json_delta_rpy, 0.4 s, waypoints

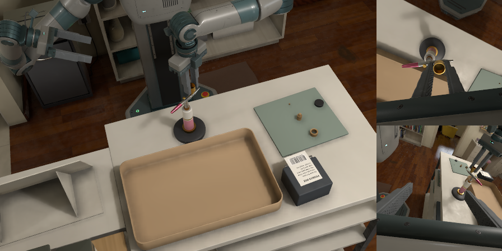R 347 -301 1155, 13 89 -44, 97 -4 22, 128. L 579 10 1095, 0 0 -100, -57 82 0, 27. Base. Camera 1557 -156 2189, -60 9 -80, 24 97 -8

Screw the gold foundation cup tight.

{"right": {"position": {"x": 0.1, "y": 0.0, "z": -0.1}}, "left": {"position": {"x": 0.0, "y": 0.0, "z": 0.3}, "rotation": {"roll": 0.0, "pitch": 0.1, "yaw": -27.9}, "grip": 0.00}, "base": {"forward": 0.1, "left": 0.0, "turn_left": 0.0}}
